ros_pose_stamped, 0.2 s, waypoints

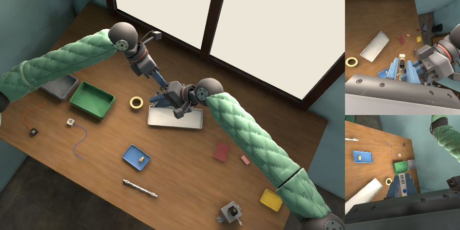R 717 -73 328, -15 77 -62, 9 64 77, 17. L 778 -70 365, -10 -64 -76, -64 -55 54, 22. Camera 242 -249 1471, 36 9 -93, 33 -94 4
right_pose: {position: {x: 0.7167, y: -0.0727, z: 0.3279}, orientation: {x: -0.008, y: -0.900, z: -0.426, w: 0.089}}
right_gripper: {position: 0.0169}
left_pose: {position: {x: 0.7782, y: -0.0702, z: 0.3652}, orientation: {x: 0.877, y: -0.337, z: 0.072, w: 0.336}}
left_gripper: {position: 0.0217}

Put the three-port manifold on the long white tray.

right_pose: {position: {x: 0.7166, y: -0.0725, z: 0.3281}, orientation: {x: -0.008, y: -0.900, z: -0.426, w: 0.089}}
right_gripper: {position: 0.0000}
left_pose: {position: {x: 0.7802, y: -0.0609, z: 0.3754}, orientation: {x: 0.883, y: -0.318, z: 0.065, w: 0.340}}
